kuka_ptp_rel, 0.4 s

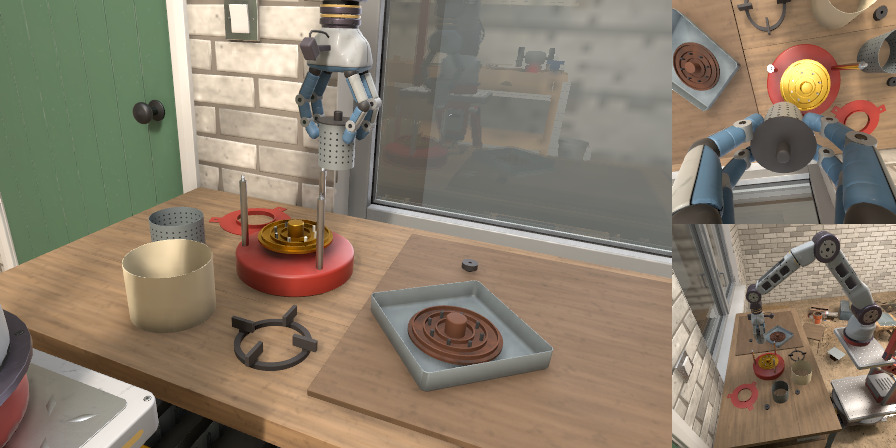R joints 5 34 93 0 53 -87, 811 -57 248, 1 -1 -100, 14 99 0, 42, tips 19 -29 146, 18 29 146, -18 30 146, -18 -31 146. Torso joints 522. Camera 119 -330 402, 86 33 -39, 38 -93 4

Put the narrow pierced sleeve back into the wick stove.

PTP_REL {A1 -4.74, A2 -2.78, A3 5.17, A4 0.26, A5 -2.35, A6 4.34}
GRIP(27.5)
